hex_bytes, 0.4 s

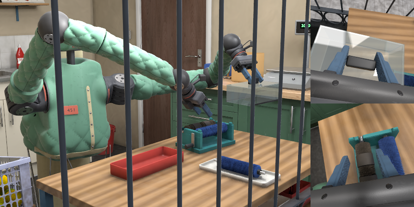R 196 392 1757, 53 73 44, 64 1 -77, 53. L 425 270 1833, 44 72 -54, -78 1 -63, 52. Base. Camera 522, 0 20 98, 100 1 0

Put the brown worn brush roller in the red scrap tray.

7A980486680080080084A7FE7FB7FD8008008009EE800800800
